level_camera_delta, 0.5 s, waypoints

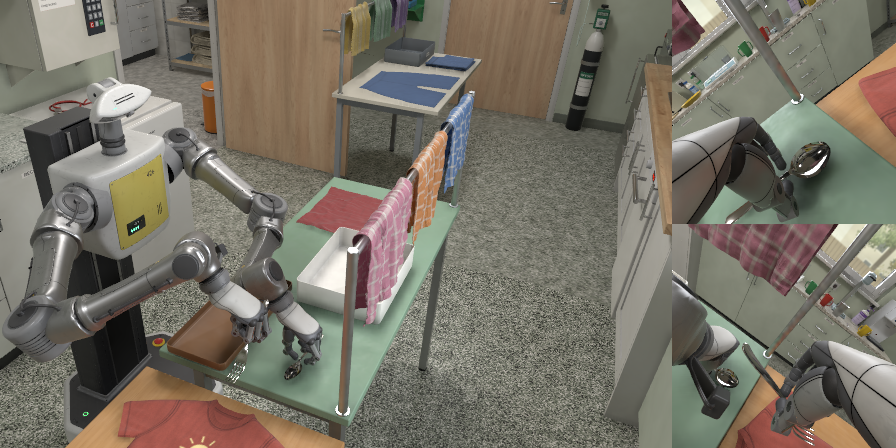R -155 863 944, 0 100 0, 92 0 -39, 0, tips 18 43 123, 20 61 124, 7 49 67, -11 47 60. L -46 1015 1043, 0 100 0, -91 0 42, 6, tips 17 -35 122, 18 -67 124, 7 -47 80, -11 -43 71. Base. Camera 1847, 2 51 86, 100 -4 0

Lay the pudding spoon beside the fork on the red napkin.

R500500500500501500500t500509497i501491496m500500500r500500500 L501499499500500500494t501493500i501509500m500500501r500500500 B500500499
